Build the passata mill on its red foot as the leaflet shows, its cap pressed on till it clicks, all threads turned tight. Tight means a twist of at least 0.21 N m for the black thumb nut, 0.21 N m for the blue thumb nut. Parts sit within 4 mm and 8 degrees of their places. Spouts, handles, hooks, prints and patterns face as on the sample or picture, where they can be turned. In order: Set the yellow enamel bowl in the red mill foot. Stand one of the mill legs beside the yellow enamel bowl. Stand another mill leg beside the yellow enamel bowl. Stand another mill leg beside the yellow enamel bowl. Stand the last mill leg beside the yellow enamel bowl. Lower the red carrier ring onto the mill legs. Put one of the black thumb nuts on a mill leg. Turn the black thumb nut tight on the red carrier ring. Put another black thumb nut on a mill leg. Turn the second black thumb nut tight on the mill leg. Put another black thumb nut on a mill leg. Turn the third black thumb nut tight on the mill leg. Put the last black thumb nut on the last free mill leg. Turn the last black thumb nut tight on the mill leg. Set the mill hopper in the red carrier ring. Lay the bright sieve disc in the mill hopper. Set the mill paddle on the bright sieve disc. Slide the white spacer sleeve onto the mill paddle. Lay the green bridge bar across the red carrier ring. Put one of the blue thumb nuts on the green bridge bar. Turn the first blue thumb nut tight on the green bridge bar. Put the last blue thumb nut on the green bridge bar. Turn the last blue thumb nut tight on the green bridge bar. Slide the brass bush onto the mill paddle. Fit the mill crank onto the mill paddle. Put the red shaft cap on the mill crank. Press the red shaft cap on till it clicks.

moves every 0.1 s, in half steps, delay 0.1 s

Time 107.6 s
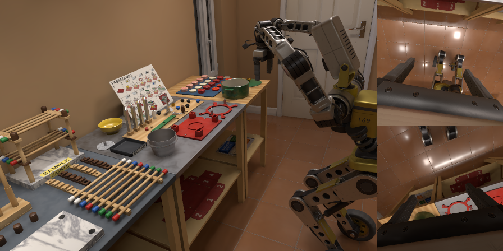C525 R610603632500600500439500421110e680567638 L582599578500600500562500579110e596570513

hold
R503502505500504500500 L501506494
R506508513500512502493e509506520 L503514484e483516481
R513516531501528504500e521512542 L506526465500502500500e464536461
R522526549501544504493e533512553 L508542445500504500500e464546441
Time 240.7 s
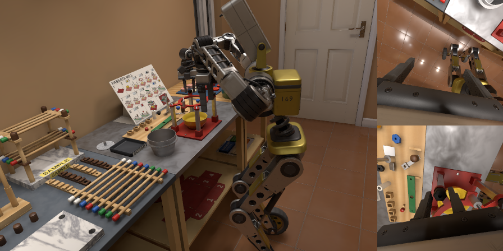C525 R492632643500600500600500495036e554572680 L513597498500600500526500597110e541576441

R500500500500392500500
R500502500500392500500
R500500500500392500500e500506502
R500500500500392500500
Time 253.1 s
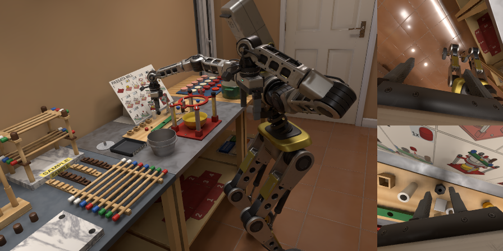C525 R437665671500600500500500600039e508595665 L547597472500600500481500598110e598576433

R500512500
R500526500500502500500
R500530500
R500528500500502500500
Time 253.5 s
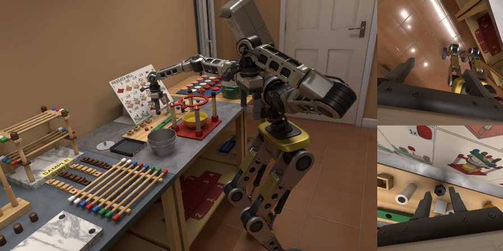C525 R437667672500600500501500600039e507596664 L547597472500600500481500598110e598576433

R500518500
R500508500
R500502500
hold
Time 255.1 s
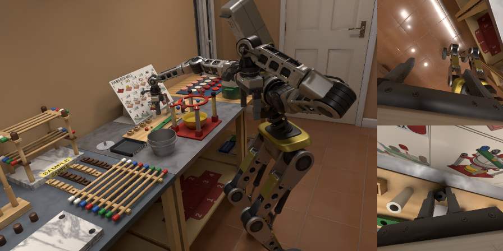C525 R438672672500600500502500600026e507598664 L547597472500600500481500598110e598576433

R500486500500498500500
R500468498500492500500
R504444489500468500500
R508428477500444500500e520466514
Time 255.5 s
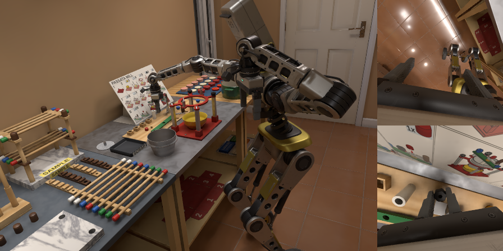C525 R438667671500600500496500600026e507597665 L547597472500600500481500598110e598576433

R517422462498430500500
R524426447498424500500
R530432436500424500500
R532436426500424498500
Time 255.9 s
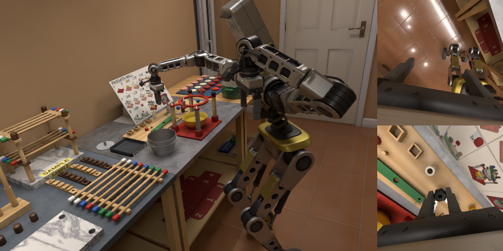C525 R442650662499600500445500583026e513591669 L547597472500600500481500598110e597576433

R532438423500422498500
R535440419500422498500
R537442417498424500500
R535442417498424500500e495478493
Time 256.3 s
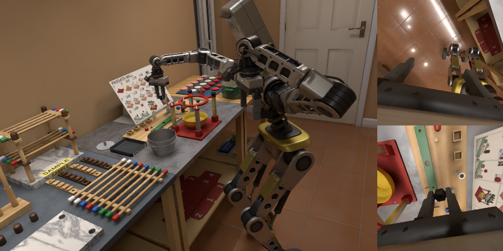C525 R450637644500600501407500537026e516588671 L547597472500600500481500598110e597576433

R535442417498422498500e492472488
R536442415500422498500
R535442417500424500500
R535446419498424500500
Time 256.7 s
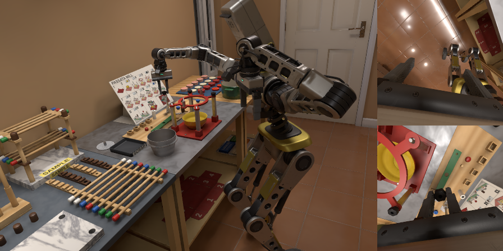C525 R457625628500600500401500486026e515583669 L547597472500600500481500598110e598576433

R534454423498422498500
R531462428500422498500e481472472
R528478436500424500500e484474475
R522498445498424500500
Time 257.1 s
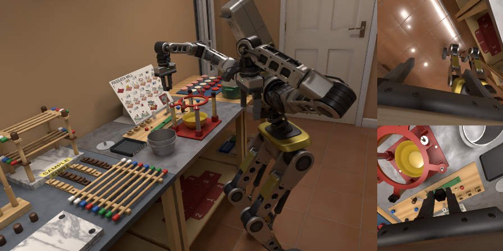C525 R464615611500600500426500432026e511577663 L547597472500600500481500598110e597576433

R515526464498432500500
R508548481500446500500
R503548492500468500500
R500536498
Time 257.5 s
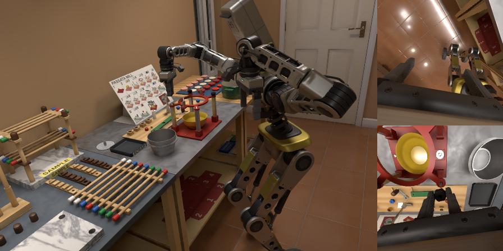C525 R468619602500600500469500405026e508577661 L547597472500600500481500598110e597576433

R500520500
hold
hold
hold
R500508502
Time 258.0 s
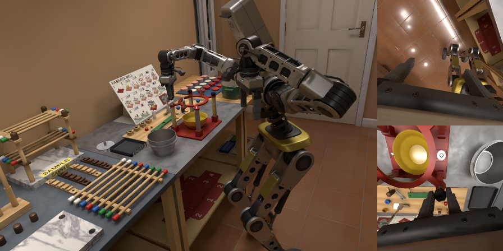C525 R468624602500600500474500404026e508579661 L547597472500600500481500598110e598576433

R500516502
R500520500
R500522500
R500520500
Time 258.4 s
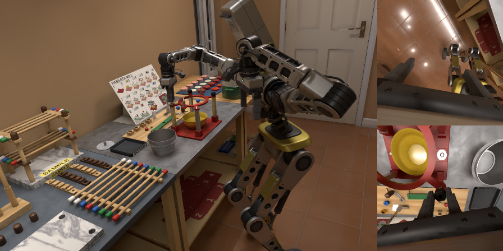C525 R468628602500600500474500404026e508581662 L547597472500600500481500598110e598576433

R500516500
R500512500
hold
hold
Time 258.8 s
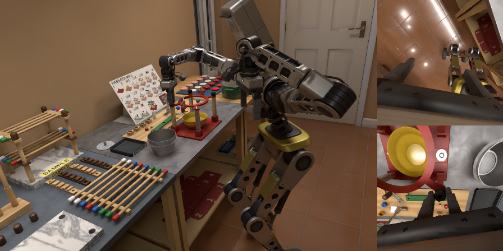C525 R468631602500600500474500404026e508582662 L547597472500600500481500598110e598576433

R500500502500528500500
R500500502500558500500e504490501
R500500502500582500500
R500500502500600500500
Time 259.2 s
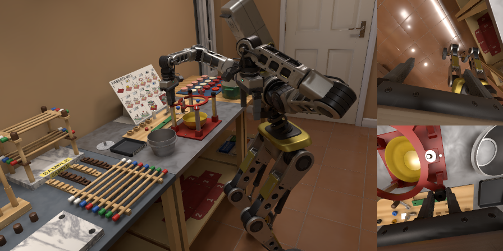C525 R468631602500600500447500415026e508581662 L547597472500600500481500598110e598576433

R500500502500608500500
R500500502500610500500e502492498
R502500502500612500500
R502500502500610500500
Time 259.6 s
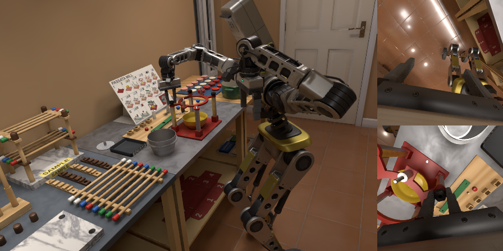C525 R468631602500600500402500480026e508580662 L547597472500600500481500598110e598576433

R502500502500610500500e502490498
R502500502502610498500
R502500502500610498500
R502500502500610500500
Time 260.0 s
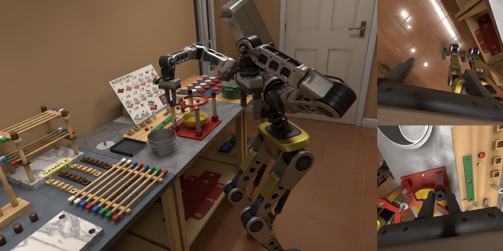C525 R468631602500600500414500551025e509578662 L547597472500600500481500598110e598576433

R502500502500610500500e504488499
R502500502500608498500
R502500500500608498500
R502502500500610498500
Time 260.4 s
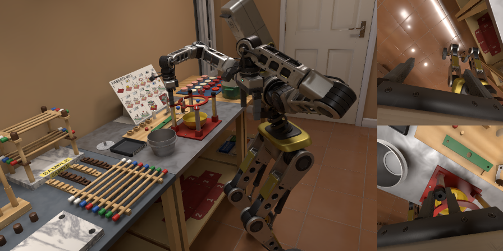C525 R468631602499600500490500600025e510577662 L547597472500600500481500598110e598576433

R502502500500610498500e503486496
R502500500500608498500
R502500500500608498500
R502502500500610498500
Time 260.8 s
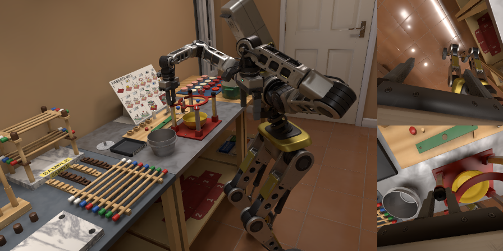C525 R468631602499600500567501574025e510575661 L547597472500600500481500598110e597576433

R502502500500610500500e503488496
R500502500500606498500
R500500500500590498500
R502500500500568498500
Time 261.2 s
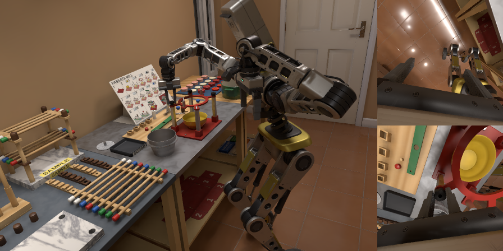C525 R468631602500600500600500502025e510573661 L547597472500600500481500598110e598576433

R502500500500538500500
hold
R500500500500502498500
hold
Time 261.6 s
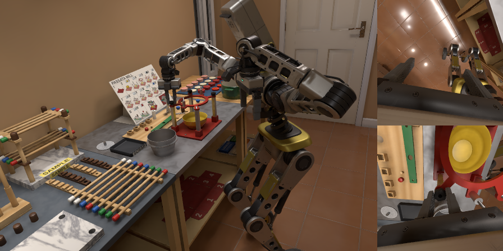C525 R468631602499600500598501478025e511572661 L547597472500600500481500598110e598576433

hold
R502500500500500500511
hold
hold
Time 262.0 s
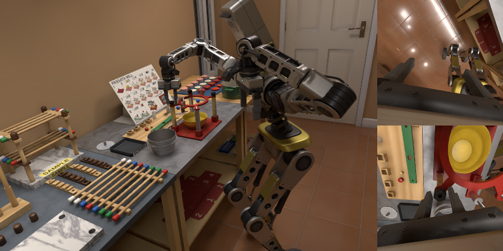C525 R469631602499600500598501478036e511572661 L547597472500600500481500598110e598576433

hold
R498500500500494498500
R500500500500464498500
R500500500500430500500e500502500
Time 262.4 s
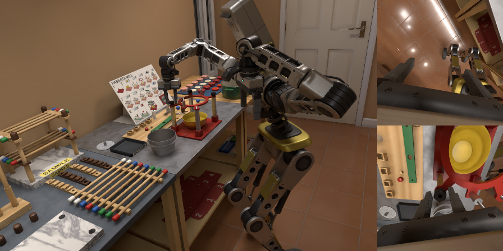C525 R468631602500600500598500480036e510572661 L547597472500600500481500598110e598576433

R500500500500408500500
R500500500500396500500
R500502500500392500500
R500500500500392500500e499506504
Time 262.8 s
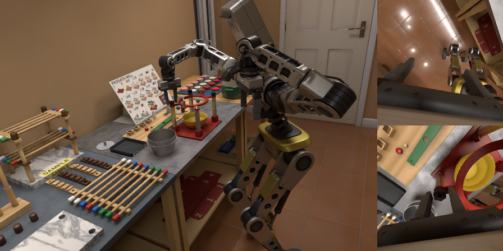C525 R468631602500600500585500553036e510574661 L547597472500600500481500598110e597576433

R500500500500390500500
R500500500500390500500
R500500500500392500500e499510504
R500500500500392500500
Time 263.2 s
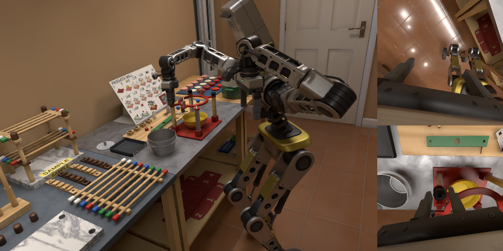C525 R468631602500600500518500598036e509576661 L547597472500600500481500598110e598576433

R500500500500392500500e500504502
R500500500500392500500
R500500500500390500500
R500500500500390500500
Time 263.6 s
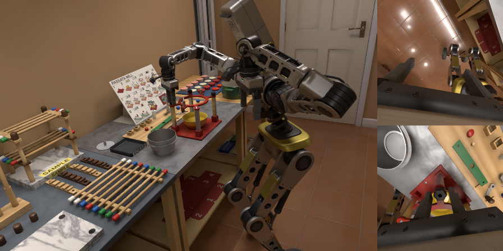C525 R468631602500600500439500580036e509577662 L547597472500600500481500598110e598575433

R500500500500392500500e500502500
R500500500500392498500
R500500500500390498500
R500500500500390500500
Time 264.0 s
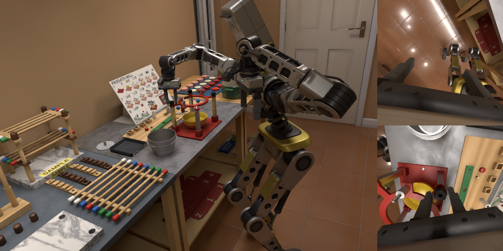C525 R468631602500600500402500519036e509579662 L547597472500600500481500598110e598576433

R500500500500392500500e500504502
R500500500500392500500
R500500500500392500500
R500502500500392498500e498504500
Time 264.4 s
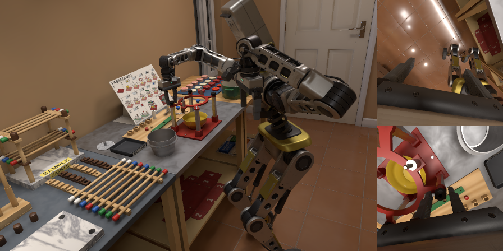C525 R468631602500600500427500432036e508580662 L547597472500600500481500598110e598575433

R500500500500390498500
R500500500500392500500
R500500502500402500500
R500500500500416500500e500500500
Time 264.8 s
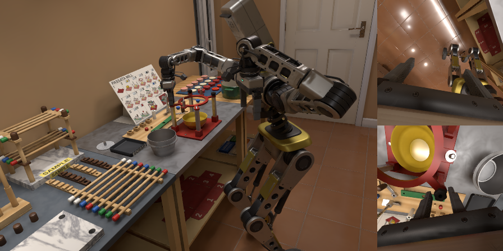C525 R468631602500600500500500400036e508582662 L547597472500600500481500598110e598576433

R500500500500450500500
hold
hold
hold
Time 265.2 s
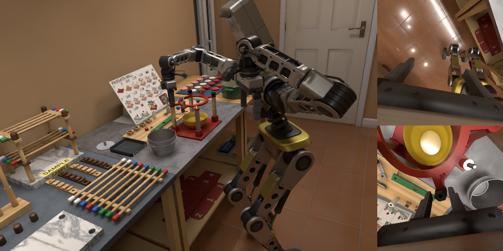C525 R468631602500600500530500405036e508582662 L547597472500600500481500598110e598576433

R500500500500500500476
hold
hold
R500500500
R500500500500514500500
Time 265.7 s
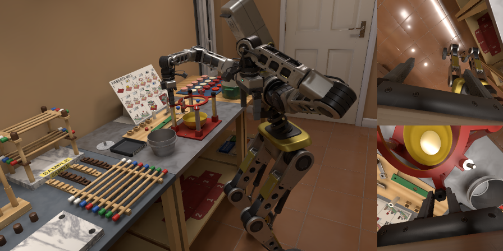C525 R468631602500600500530500405026e508582662 L547597472500600500481500598110e598576433

R500500500500536500500
R500500500500564500500
R500500500500590500500
R500500500500604500500e504492501
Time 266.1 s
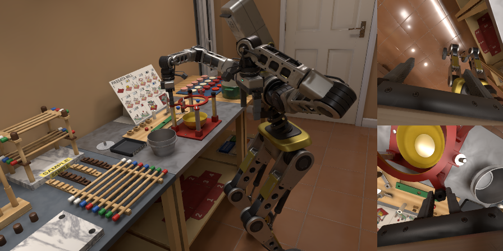C525 R468631602500600500503500400026e508582662 L547597472500600500481500598110e598576433

R500500502500608500500
R500500502500608500500
R500500502500610500500e502494500
R500500502500610500500
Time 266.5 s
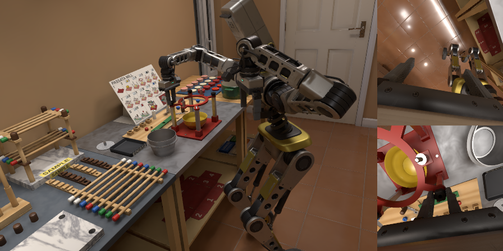C525 R468631602500600500430500429026e508581662 L547597472500600500481500598110e598576433

R502500502500608500500
R502500502502608500500e504490501
R502500502502610500500
R502500502500610500500
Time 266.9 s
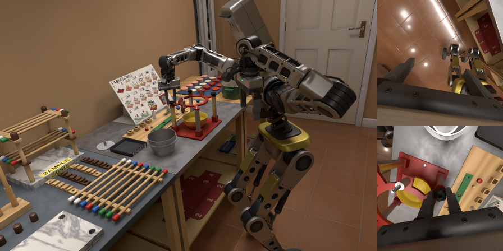C525 R468631602500600500400500504026e508579662 L547597472500600500481500598110e598576433

R502500502500608500500e504490499
R502500502502608498500
R502500502502610498500
R502500502500610500500
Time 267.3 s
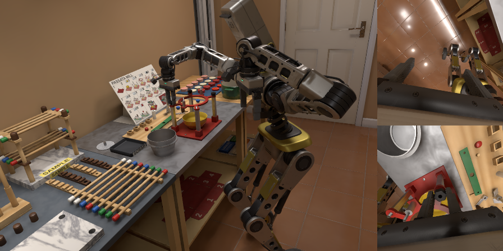C525 R468631602500600500436500577026e509578662 L547597472500600500481500598110e597576433

R502500502500608500500e502490498
R502500502502608500500
R502500500502610500500
R502500500500610498500e503488496
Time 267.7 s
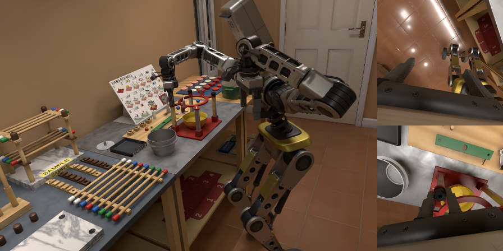C525 R468631602499600500514501599026e510576662 L547597472500600500481500598110e598576433

R502500500500608498500
R502500500500608498500
R500500500500610498500
R500500500502598498500e501486494
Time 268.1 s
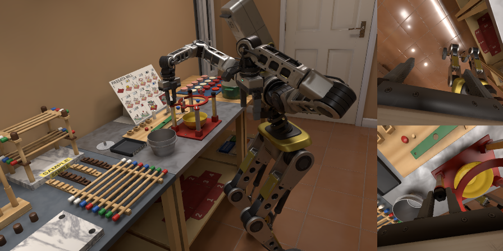C525 R468631602499600499583501556026e510575662 L547597472500600500481500598110e597576433

R500500500502576498500
R500500500500548498500
R500500500500522500500
hold
